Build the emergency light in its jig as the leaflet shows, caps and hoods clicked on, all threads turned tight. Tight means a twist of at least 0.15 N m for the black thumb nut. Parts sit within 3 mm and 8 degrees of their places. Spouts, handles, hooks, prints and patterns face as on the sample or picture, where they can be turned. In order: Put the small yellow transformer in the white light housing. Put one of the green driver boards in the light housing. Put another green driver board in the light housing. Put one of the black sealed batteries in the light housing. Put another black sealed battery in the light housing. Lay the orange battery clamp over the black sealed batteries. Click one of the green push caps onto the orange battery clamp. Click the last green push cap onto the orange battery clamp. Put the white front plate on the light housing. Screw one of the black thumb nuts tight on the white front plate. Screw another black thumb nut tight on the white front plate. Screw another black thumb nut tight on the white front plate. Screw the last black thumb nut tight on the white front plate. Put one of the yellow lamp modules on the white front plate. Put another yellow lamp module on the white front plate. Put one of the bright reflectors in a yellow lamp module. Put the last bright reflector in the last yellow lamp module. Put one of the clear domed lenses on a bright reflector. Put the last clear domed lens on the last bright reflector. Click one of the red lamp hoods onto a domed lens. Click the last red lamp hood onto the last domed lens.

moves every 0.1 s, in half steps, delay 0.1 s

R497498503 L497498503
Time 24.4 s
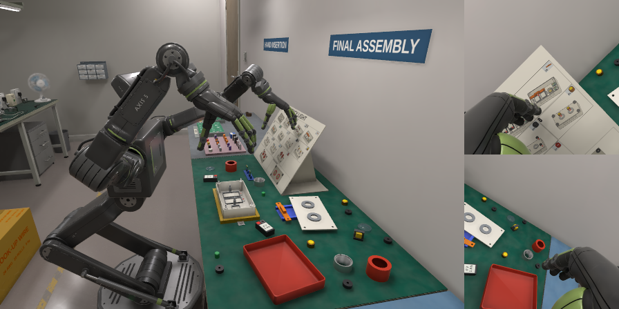C522 R496557405499600500600501499096t515488623i521606624m504606625r487607622l472604602e423564394 L546576516500600500400500501096t515512623i521394624m504394625r487393622l472396602e482567570

R497494503 L497496503
R499486502e500492500 L499488502e499490497
R499476502e500480500 L499478502e499480497
R498468504e498472499 L497468503e501470498
R497462503e498466499 L497462503e501464498
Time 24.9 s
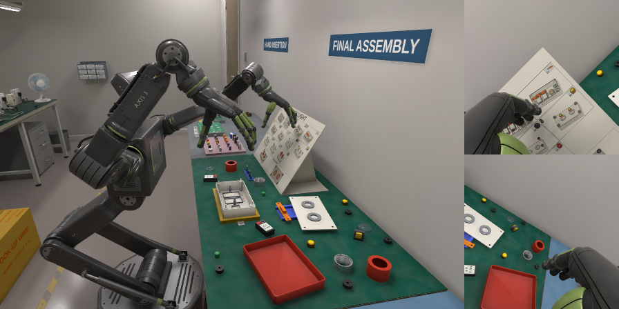C522 R496554405499600500600501499096t515488623i521606624m504606625r487607622l472604602e423559394 L546573516500600500400500501096t515512623i521394624m504394625r487393622l472396602e482563570

R497452503e500458500 L498452504e498456495
R497444501e503452503 L499444502e495450491
R497448501e502456501 L497450501e498454495
R498454504e500458500 L497454501e499456497
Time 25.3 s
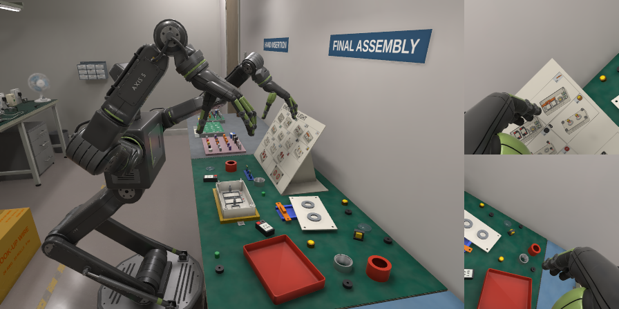C522 R496543405500600500600500499096t515488623i521606624m504606625r487607622l472604602e424549394 L546562516500600500400500501096t515512623i521394624m504394625r487393622l472396602e481553569

R498458504e498460499 L497456503e501458498
R497456503e500458500 L497456503e499458497
R497456503e500462500 L497458503e501460498
R497456503e500460500 L499458502e499460497
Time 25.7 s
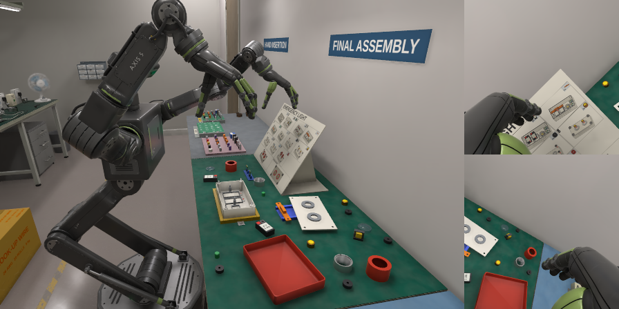C522 R496534405499600500600501499096t515488623i521606624m504606625r487607622l472604602e424540394 L546553516500600500400500501096t515512623i521394624m504394625r487393622l472396602e481544569

R497458503e501462498 L499458502e501460498
R499452502e500458500 L497454503e499456497
R499454502e500458500 L497454503e499456497
R497454503e500458500 L497454503e499458497
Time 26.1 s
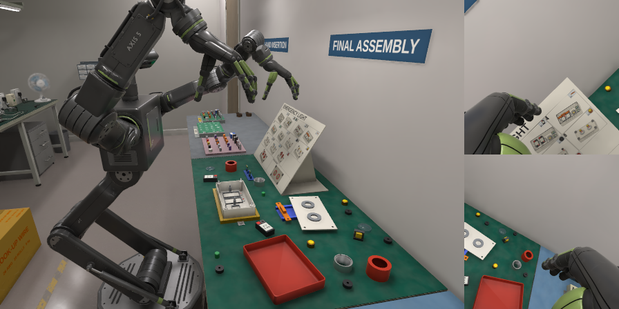C522 R496525405499600500600501499096t515488623i521606624m504606625r487607622l472604602e424531394 L546544516500600500400500501096t515512623i521394624m504394625r487393622l472396602e481534569

R497458503e499462497 L497458503e501460498
R497454503e500458500 L497454501e500456496
R497454503e500458500 L499454502e500456496
R497454503e500458500 L497456503e501456498
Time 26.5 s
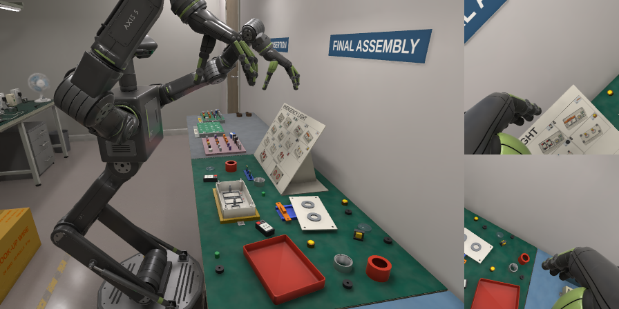C522 R496516405499600500600501499096t515488623i521606624m504606625r487607622l472604602e424522394 L546535516500600500400500501096t515512623i521394624m504394625r487393622l472396602e481525569

R497456503e500458500 L497456503e501458498
R498456504e500458500 L497456503e499458497
R498458504e500460500 L497458503e499460497
R497458503e500462500 L497460503e499462497
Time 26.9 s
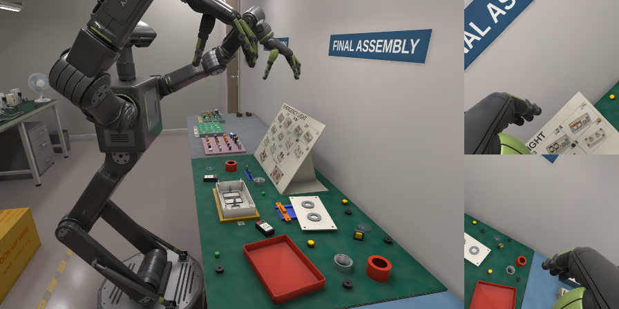C522 R496506405499600500600501499096t515488623i521606624m504606625r487607622l472604602e424513394 L546526516500600500400500501096t515512623i521394624m504394625r487393622l472396602e481516569

R497458503e500462500 L498460504e500462496
R497460503e501464498 L497460503e501462498
R497468503e498468495 L497468503e504466502
R497478503e498478495 L497478503e504476502
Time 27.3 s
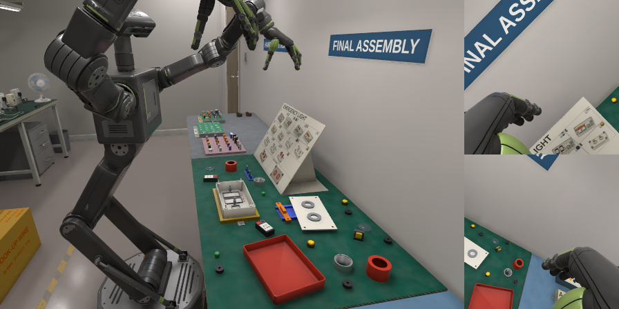C522 R496498405499600500600501499096t515488623i521606624m504606625r487607622l472604602e423505394 L546517516500600500400500501096t515512623i521394624m504394625r487393622l472396602e482508570

R497488501e499490497 L498488504
R497494501
hold
hold
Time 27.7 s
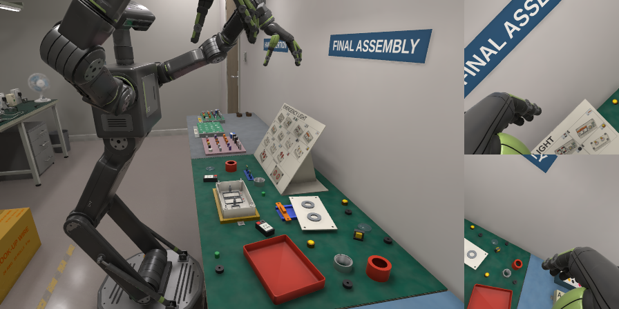C522 R496497405499600500600501499096t515488623i521606624m504606625r487607622l472604602e423504393 L546516516500600500400500501096t515512623i521394624m504394625r487393622l472396602e482507570

hold
hold
B501498501
B503492503
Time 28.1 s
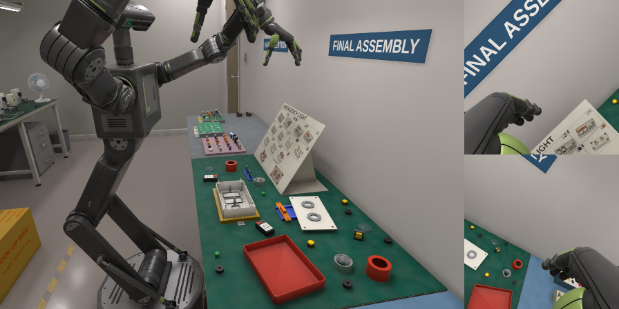C522 R496496405500600500600500499096t515488623i521606624m504606625r487607622l472604602e423503393 L546516516500600500400500501096t515512623i521394624m504394625r487393622l472396602e482507570

B507484505
B511477508
B514470510
B517463512
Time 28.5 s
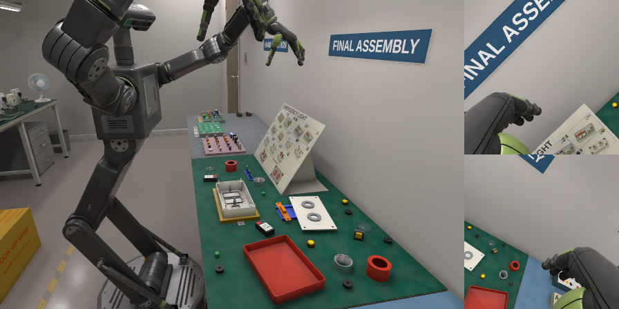C522 R503496399500600499600501501096t515488623i521606624m504606625r487607622l472604602e430504385 L550516511500600499400500499096t515512623i521394624m504394625r487393622l472396602e485507562

B520457514
B523452516
B524449517
B525447518
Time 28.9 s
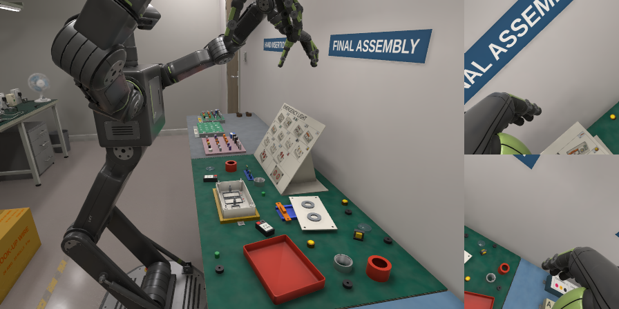C522 R518496383499600500600501506096t515488623i521606624m504606625r487607622l472604602e446503366 L560516497500600500400500494096t515512623i521394624m504394625r487393622l472396602e492507546

L497498503 B526446519
B526445519
B525445518
B524447518
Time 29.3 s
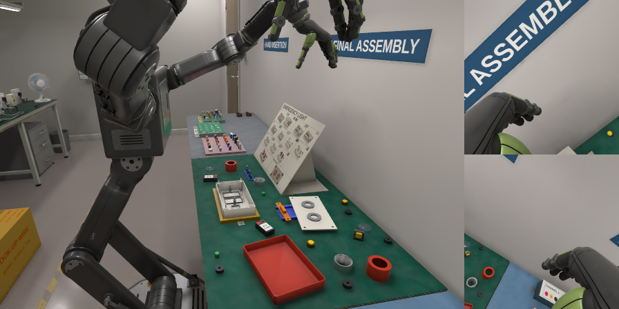C522 R537497366499600500599501512096t515488623i521606624m504606625r487607622l472604602e465503345 L572516482500600500401500489096t515512623i521394624m504394625r487393622l472396602e501507528

B523450517
B522454516
B520459514
B516465512
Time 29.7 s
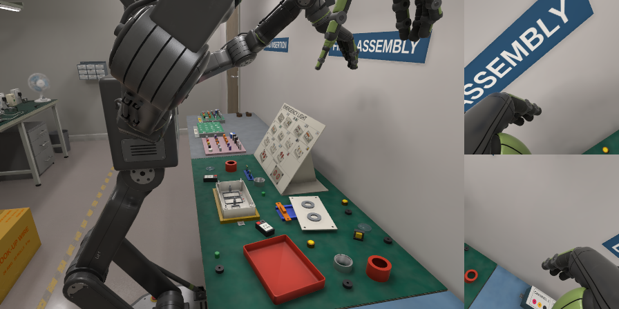C522 R553497352499600500599501516096t515488623i521606624m504606625r487607622l472604602e483503329 L583516470500600500401500484096t515512623i521394624m504394625r487393622l472396602e510507513

B513471509
B510478507
B507486505
B503494502
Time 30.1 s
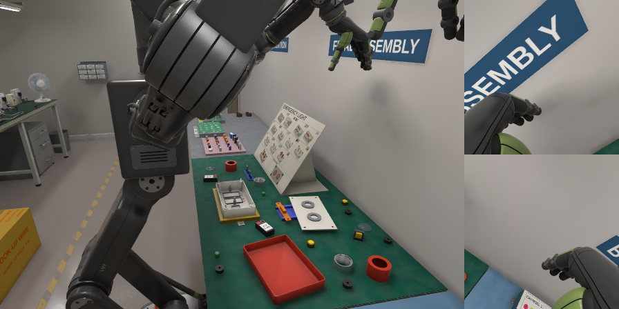C522 R562497346499600500598501519096t515488623i521606624m504606625r487607622l472604602e492503321 L589516464500600500402500482096t515512623i521394624m504394625r487393622l472396602e515507506

hold
hold
hold
hold
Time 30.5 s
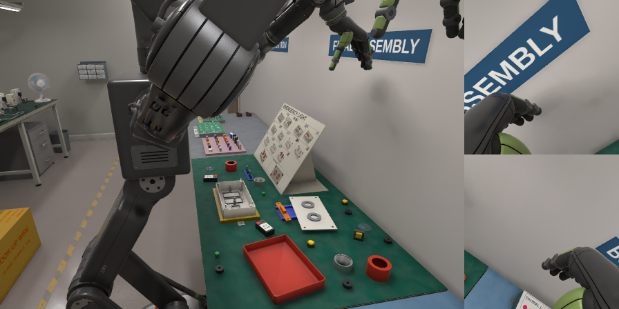C522 R561496347500600499598500519096t515488623i521606624m504606625r487607622l472604602e492503321 L588516466500600499402500482096t515512623i521394624m504394625r487393622l472396602e515507506

hold
hold
hold
hold
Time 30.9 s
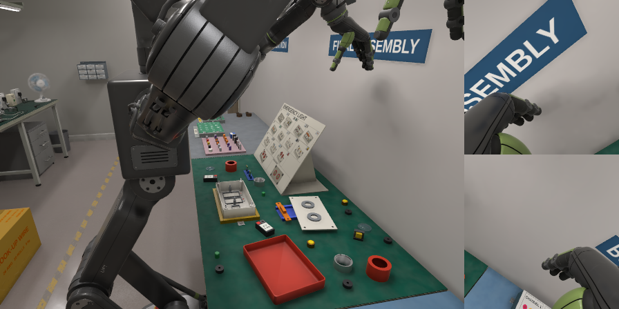C522 R562497346499600500598501519096t515488623i521606624m504606625r487607622l472604602e492503320 L589516464500600500402500482096t515512623i521394624m504394625r487393622l472396602e515507505

R496496505 L496498505
Ri499500500m500496500
Ri497500500m500476497r500484501l500495502
Ri496500500m501449480r500456492l502471507
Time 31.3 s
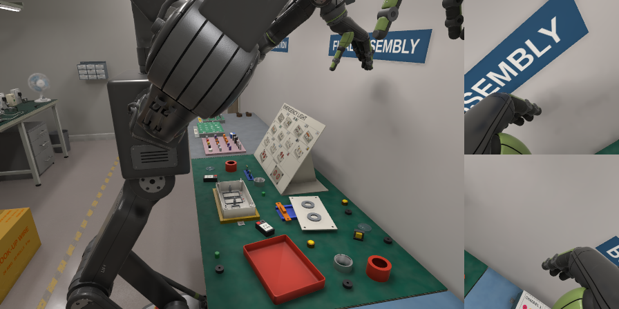C522 R562497346500600500598501519096t515488623i520606624m504599625r487603622l472603603e492503320 L589516465500600500402500482096t515512623i521394624m504394625r487393622l472396602e515507505

Ri495500500m502445456r502438465l506442491
Rm502466456r503452448l507442463
Rm501488473r502478457l505467455
Rl501493467
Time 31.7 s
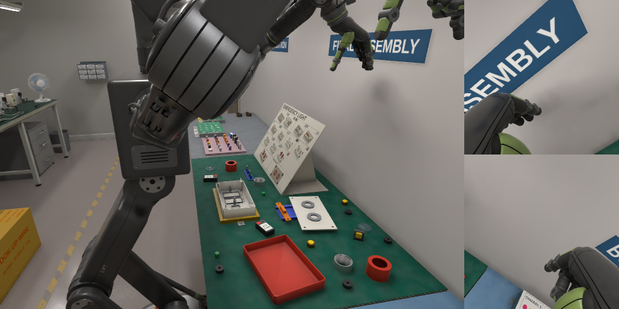C522 R562497346499600500598501519072t515488623i515605624m506545579r490540574l479538574e492503320 L589516464500600500402500482096t515512623i521394624m504394625r487393622l472396602e515507505

Rm500499495r500500495l500500489
Rr500500498l501500498
Rr500500498l500500498
Rl500500498
